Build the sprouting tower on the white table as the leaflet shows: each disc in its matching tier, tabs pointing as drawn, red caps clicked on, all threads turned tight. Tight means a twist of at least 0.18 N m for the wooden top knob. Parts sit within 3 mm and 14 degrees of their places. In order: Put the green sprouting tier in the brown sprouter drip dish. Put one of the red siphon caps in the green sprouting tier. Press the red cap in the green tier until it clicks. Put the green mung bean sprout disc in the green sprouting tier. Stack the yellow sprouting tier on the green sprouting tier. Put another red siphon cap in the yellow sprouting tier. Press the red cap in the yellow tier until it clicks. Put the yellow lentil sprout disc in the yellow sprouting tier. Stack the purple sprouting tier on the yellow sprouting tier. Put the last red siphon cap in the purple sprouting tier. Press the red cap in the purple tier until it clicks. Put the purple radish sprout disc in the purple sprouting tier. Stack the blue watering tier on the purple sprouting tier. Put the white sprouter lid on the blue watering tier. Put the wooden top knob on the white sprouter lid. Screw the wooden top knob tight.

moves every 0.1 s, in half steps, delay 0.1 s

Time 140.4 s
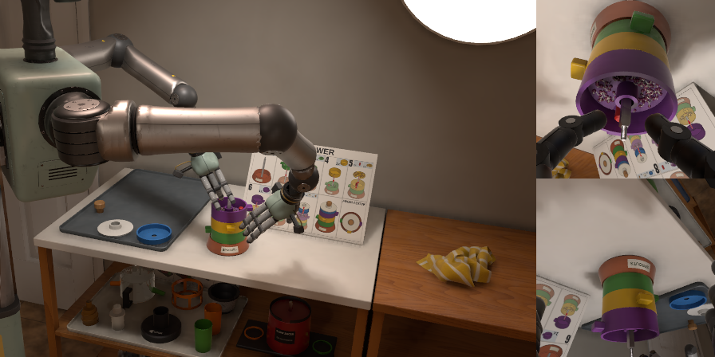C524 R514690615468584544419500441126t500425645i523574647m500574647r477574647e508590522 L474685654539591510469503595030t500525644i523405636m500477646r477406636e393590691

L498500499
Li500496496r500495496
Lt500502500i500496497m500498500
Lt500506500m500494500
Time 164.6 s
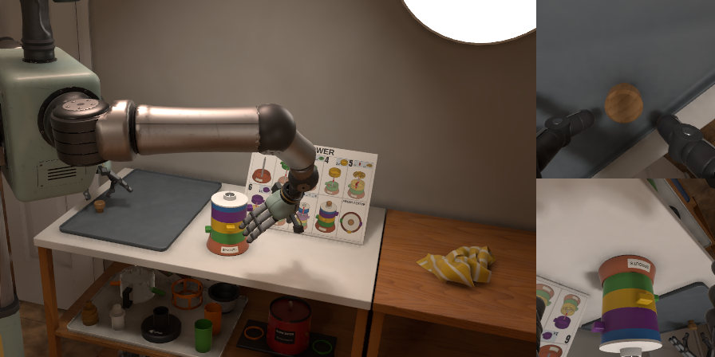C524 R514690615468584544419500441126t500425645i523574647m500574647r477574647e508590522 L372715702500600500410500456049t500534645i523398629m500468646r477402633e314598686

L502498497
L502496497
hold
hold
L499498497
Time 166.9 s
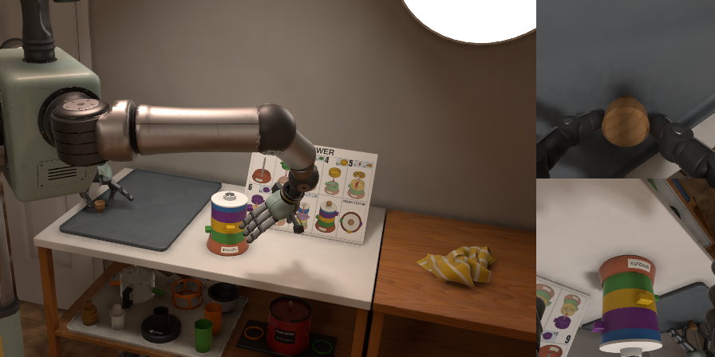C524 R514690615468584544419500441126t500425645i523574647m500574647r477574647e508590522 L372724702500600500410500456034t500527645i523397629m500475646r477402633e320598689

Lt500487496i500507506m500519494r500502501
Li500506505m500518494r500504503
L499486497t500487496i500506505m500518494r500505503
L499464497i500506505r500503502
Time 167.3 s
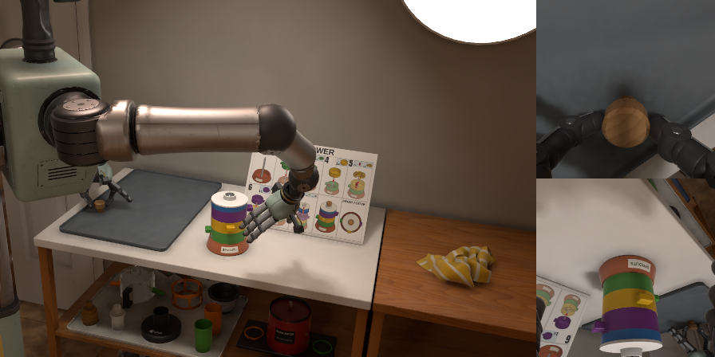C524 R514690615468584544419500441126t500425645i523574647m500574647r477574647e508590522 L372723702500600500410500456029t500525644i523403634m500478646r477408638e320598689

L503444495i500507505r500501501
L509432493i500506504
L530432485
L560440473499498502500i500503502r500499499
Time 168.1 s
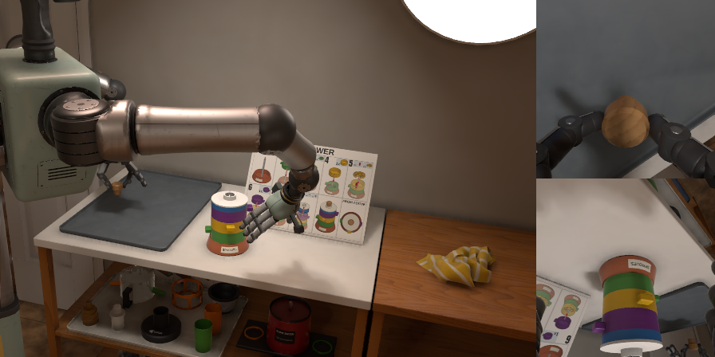C524 R514690615468584544419500441126t500425645i523574647m500574647r477574647e508590522 L392701694500600500411500454029t500524644i523415642m500477646r477415642e324596691

L599462455i500504502
L601462456500498500500
L603462457500496500500i500501500
L603464457500496500500i500501500
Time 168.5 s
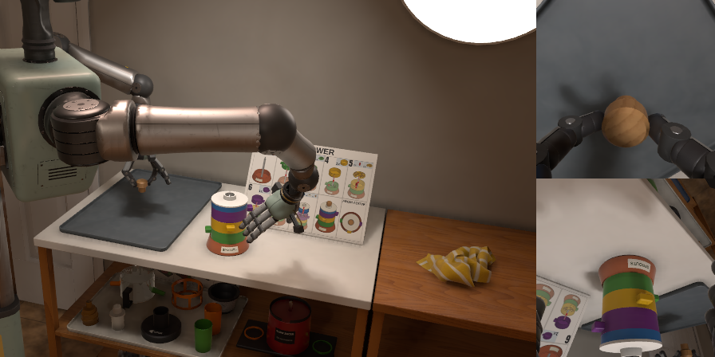C524 R514690615468584544419500441126t500425645i523574647m500574647r477574647e508590522 L414694685500600500413500451029t500524644i523419644m500477646r477415642e345594697

L603462457500496500500i500502501
L598464456e609468493
L601462456501496498500e610458484
L601462456501496498500e611454473
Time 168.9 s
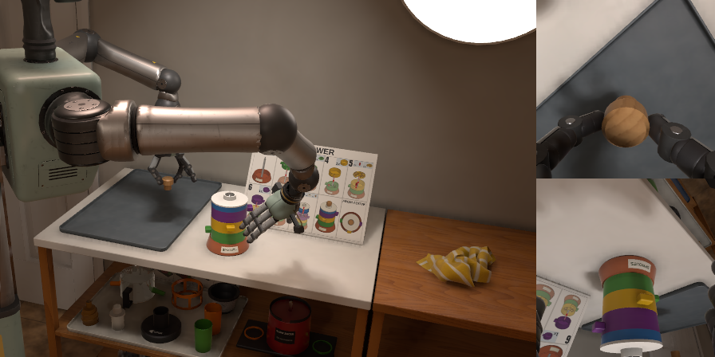C524 R514690615468584544419500441126t500425645i523574647m500574647r477574647e508590522 L437686676500600500414500449029t500524644i523421645m500477646r477414642e368590697

L600462457e606466468
L602462458500496500500e605458458
L600466457e599464452
L600466457501498498500e596474445
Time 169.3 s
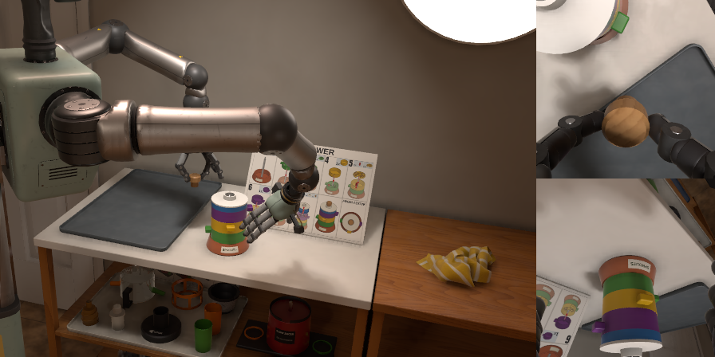C524 R514690615468584544419500441126t500425645i523574647m500574647r477574647e508590522 L459679667499600500415499447029t500524644i523421645m500477646r477414642e391581691

L592474459501498498500
L584486464
L567498470
L548504478
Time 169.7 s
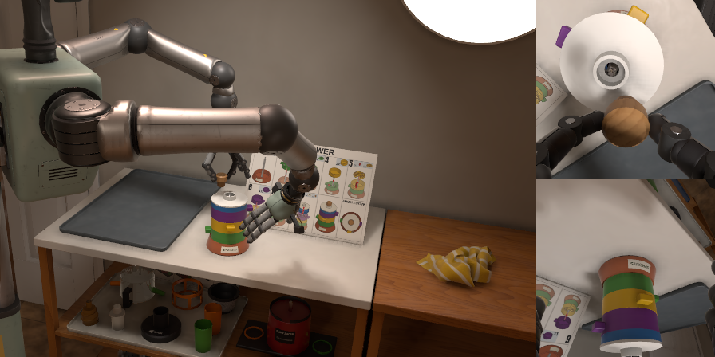C524 R514690615468584544419500441126t500425645i523574647m500574647r477574647e508590522 L479675659500600500416500446029t500524644i523421645m500477646r477414642e410578679

L529504487499498497500
L510500494
hold
hold
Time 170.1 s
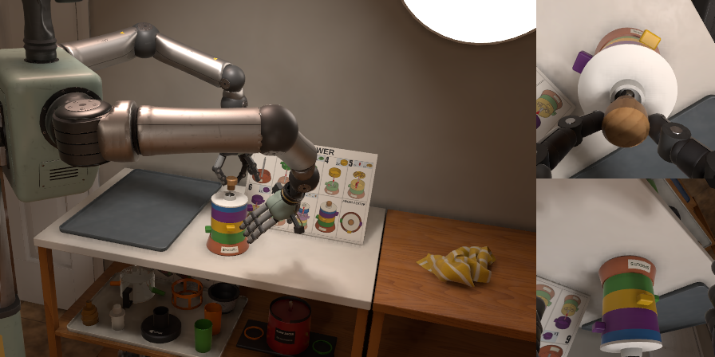C524 R515690615468584544419500441126t500425645i523574647m500574647r477574647e508590522 L485676656500600500417500445029t500524644i523421645m500477646r477414642e416579674

hold
hold
hold
L495500501
L492500502
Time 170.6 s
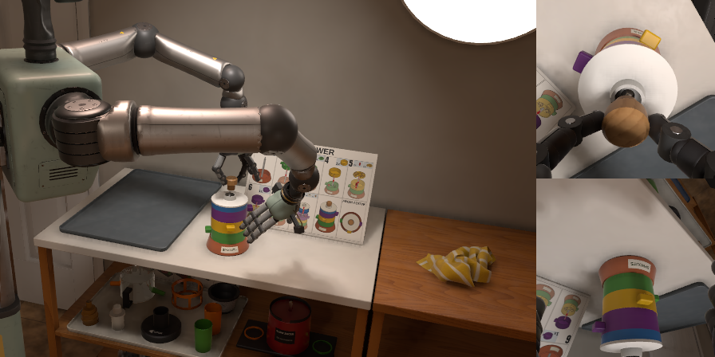C524 R515690615468584544419500441126t500425645i523574647m500574647r477574647e508590522 L485676656501600500417500445029t500524644i523421645m500477646r477414642e416579675

hold
hold
hold
R489506507507502504500 L499508497
R481516516516504512500 L499518497
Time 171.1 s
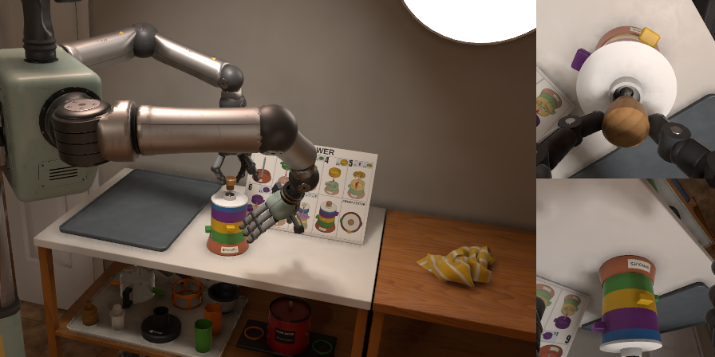C524 R514690615468584544419500441126t500425645i523574647m500574647r477574647e508590522 L484676657501600500417500445029t500524644i523421645m500477646r477414642e416579675

R475524522523506516500 L497520498
R473526526525506517500 L498514499
R470526526526506518500 L498512499
R467528527529506517500 L497512498
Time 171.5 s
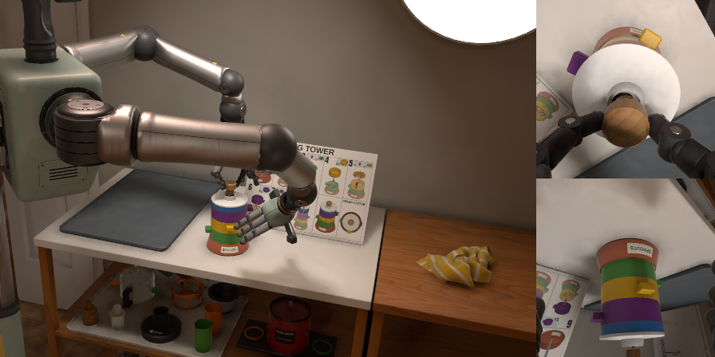C524 R510695620461573556417500444126t500425645i523574647m500574647r477574647e508600519 L484680657500600500417500445029t500524644i523421645m500477646r477414642e416582675

R469528528529508517500 L496512500
R469528528529508517500 L496516500
R471526529527508516500 L497508501
R468526530527506516500
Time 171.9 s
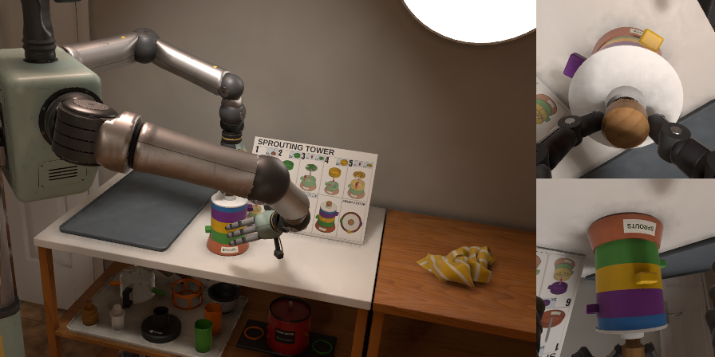C524 R503701627456554572415500448126t500425645i523574647m500574647r477574647e505616516 L484682656500600500417500445029t500524644i523421645m500477646r477414642e417583675

R465524535525506513500 L498498499500500500500
R465522542520506510500
R473516542
R475512538503502502500
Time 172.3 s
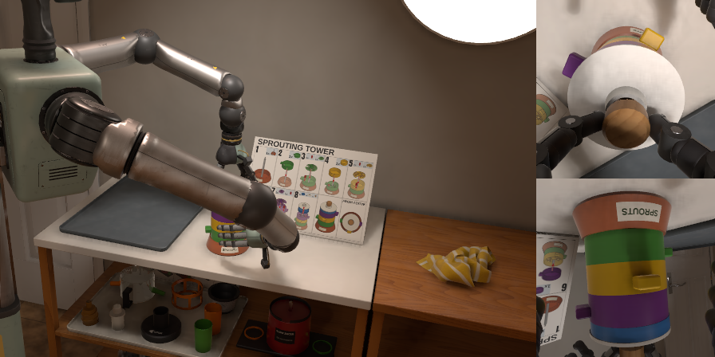C524 R497706635454536581413500451126t500425645i523574647m500574647r477574647e500630519 L484683657500600500417500445029t500525644i523421645m500478646r477414642e417584675

R478506536
R477506535
R478506533
R478506533
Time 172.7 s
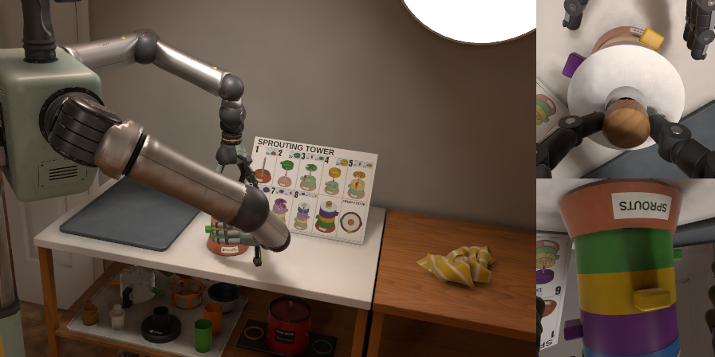C524 R492708643455534582412500452126t500425645i523574647m500574647r477574647e497634526 L484683657500600500417500445029t500525644i523421645m500478645r477414642e417584675

R479506534
R480504533
R482504531
R484504527
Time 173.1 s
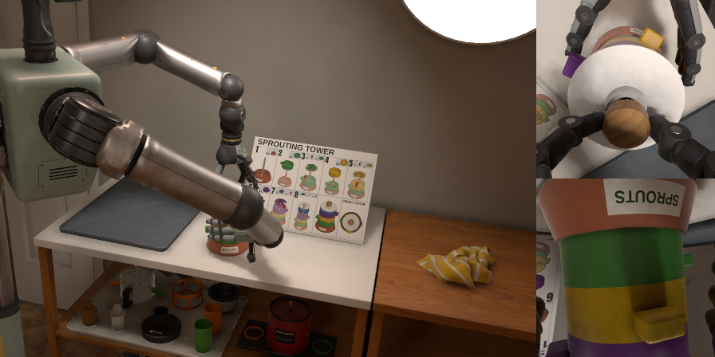C524 R488710650455534582412500452126t500425645i523574647m500574647r477574647e494637532 L484683657500600500417500445029t500525644i523421645m500478645r477414642e417584675

R488502516
hold
hold
hold
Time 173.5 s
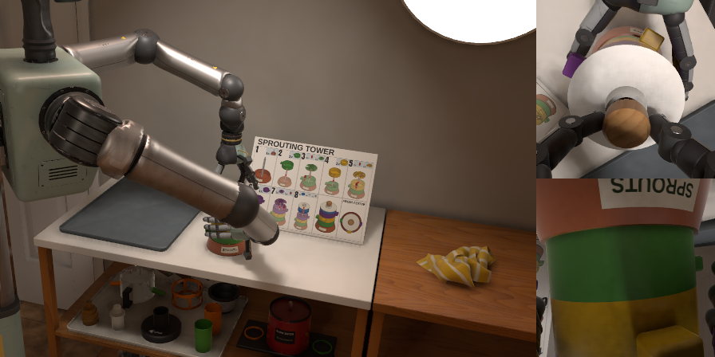C524 R486711655455534582412500452126t500425645i523574647m500574647r477574647e492638536 L484683657500600500417500445029t500525644i523421645m500478645r477414642e417584675

Rt500503500i500497500m500497500r500497500 L498498499500544500500t500485496m500519494e509484489
Rt500507500i500493500m500493500r500493500 L498498499499588502500t500485495m500520493
Rt500510500i500490500m500490500r500490500 L499498497501606503500
Rt500511500i500490500m500490500r500490500 L498498499502608501500
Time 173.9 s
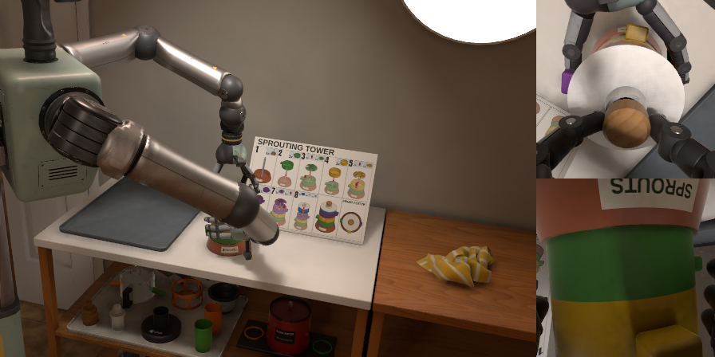C524 R486711654455534582412500452122t500429645i523569647m500569647r477569647e492638536 L484683657500600500401500484029t500525645i523421645m500478645r477413642e417580674

Rt500509500i500490500m500490500r500490500 L498498499500606500500e509474485
R498498499t500507500i500496500m500496500r500496500 L498498499499604502500
Rt500499500i500496500m500501500r500501500 L498498499499606502500e511488486
Rt500498500i500500499m500499500r500499500 L498498499500608500500e507498492
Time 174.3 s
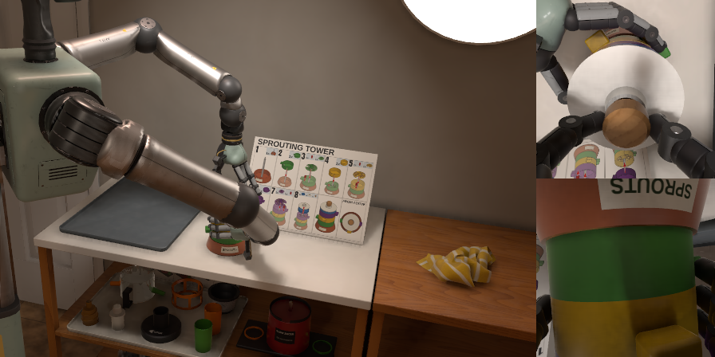C524 R486711654455534582412500452106t500437645i523559647m500560647r477560647e492638536 L484683657500600500419500559029t500525645i523421645m500478645r477413642e419575671

Rt500505502i500497501m500495501r500495501 L498498499502606501500e505504496
Rt500513503i500493501m500492501r500492501 L498498499502606501500e505504496
Rt500515502i500492501m500491501r500492501 L498498499502608501500
Rt500516502i500490501m500489501r500490501 L498498499502606501500e505502496
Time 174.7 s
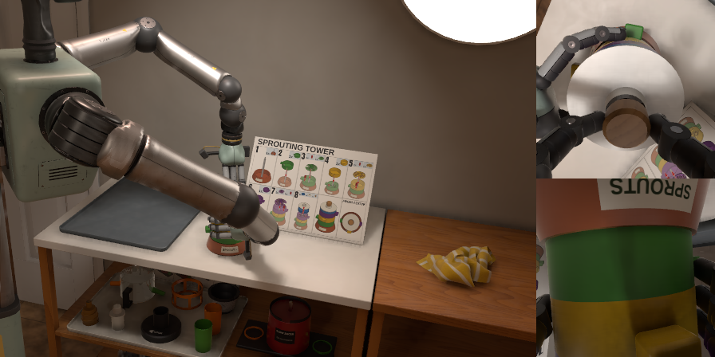C524 R486711654455534582412500452105t500437646i523558647m500560647r477559647e492638536 L484683657500600500485500599029t500525645i523421645m500478645r477413642e419574671

Rt500515501r500489501 L498498499500606500500
L498498499499606502500e504506498
L498498499502608501500e505514499
L498498499502608501500
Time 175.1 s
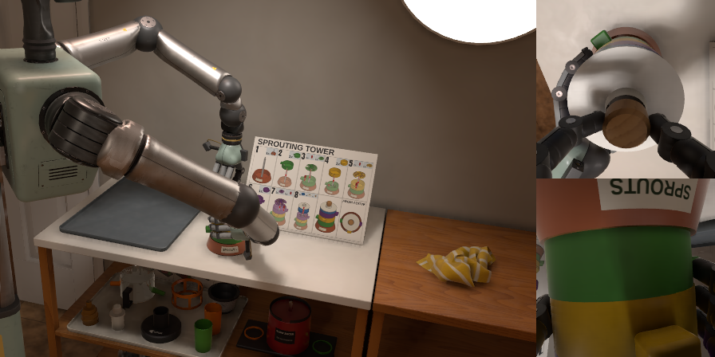C524 R486711654455534582412500452104t500437646i523557647m500559647r477558647e492638536 L484683657500600500560501580029t500525645i523421645m500478645r477413642e419574671

L498498499500606500500e505502496
L498498499500608500500e503506499
L498498499500606500500
L498498499500606500500e505504496
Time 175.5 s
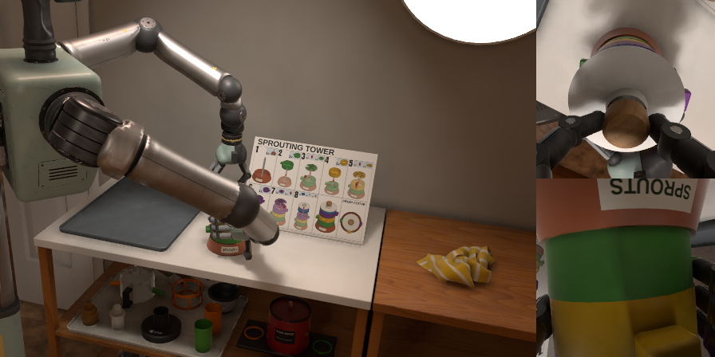C524 R486711654455534582412500452104t500437646i523557647m500559647r477558647e492638536 L484683657500600500599500512029t500525645i523421645m500478646r477413642e419574671

L499498497500606500500e503508499
L498498499500606500500e504504498
L498498499500606500500e505502496
L499498497500606500500e505502496
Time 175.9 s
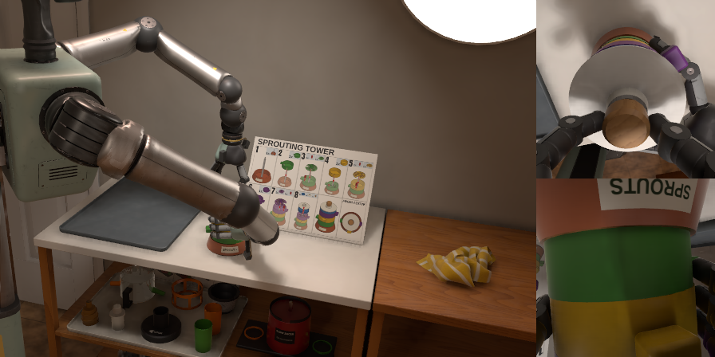C524 R486711654455534582412500452104t500437646i523557647m500559647r477558647e492638536 L484683657500600500579500438029t500525644i523421645m500478646r477413642e419574670

L499498497500606500500e504504498
L499498497500608500500
L497498498500606500500
L498498496500600500500
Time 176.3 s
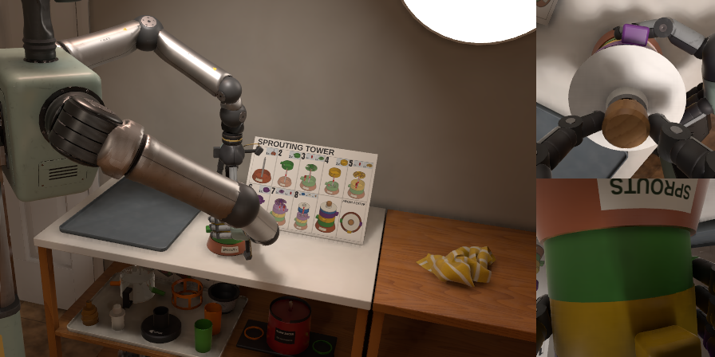C524 R486711654455534582412500452104t500437646i523557647m500559647r477558647e492638536 L484683657500600500510500401029t500525644i523421645m500478646r477413642e419573670

L498498496499560502500
L497498498500522500500
L498498499498504499500
hold
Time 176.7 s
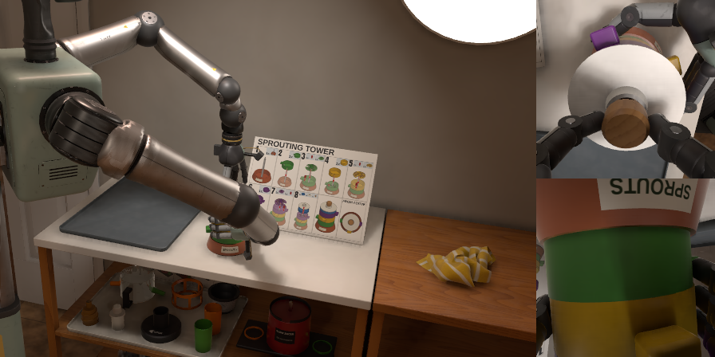C524 R486711654455534582412500452104t500437646i523557647m500559647r477558647e492638536 L484683657500600501473501404029t500524644i523421645m500478646r477413642e420570668

hold
Ri500493501
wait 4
L497498498500498500500t500492498m500510498r500499499
L497498498500496500500t500499500m500501500r500499500
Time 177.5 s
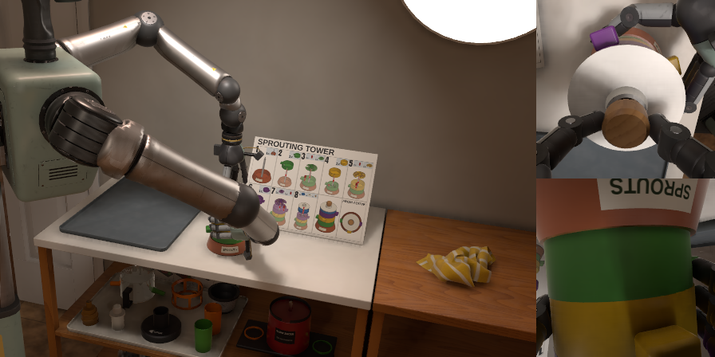C524 R486711654455534582412500452104t500437646i523557647m500559647r477558647e492638536 L484683657500600500474500404029t500524644i523421645m500478646r477413642e420570668

L497498498500496500500t500501500m500499500
L498500499500496500500r500499499
L498500499500494500500t500501500
L498498499500488500500t500501500i500498499m500499500
